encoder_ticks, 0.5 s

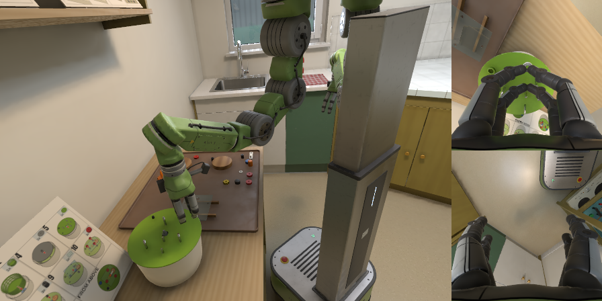R joints 48 -41 54 103 112 157 -25, 250 -384 138, 0 0 -100, 0 100 0, 126, tips 18 -74 147, 18 74 147, -18 74 147, -18 -74 147. L joints 96 0 54 62 112 157 6, 35 640 179, 0 -1 -100, -98 17 0, 1, tips 18 8 146, 18 -9 146, -18 -5 146, -18 7 146. Torso joints 834. Base. Camera -460 796 647, 74 -46 -49, -58 -81 -12
2592,1579,2667,3216,3327,3832,1759,126,18,-74,147,18,74,147,-18,74,147,-18,-74,147,3138,2044,2664,2752,3322,3835,2119,1,18,8,146,18,-9,146,-18,-5,146,-18,7,146,834,0,0,2048

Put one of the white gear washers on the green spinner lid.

2593,1581,2667,3215,3328,3831,1759,126,18,-74,147,18,74,147,-18,74,147,-18,-74,147,3144,2443,2299,2644,3475,3644,2454,0,18,3,144,18,-2,143,-18,3,143,-18,0,143,834,0,0,2048
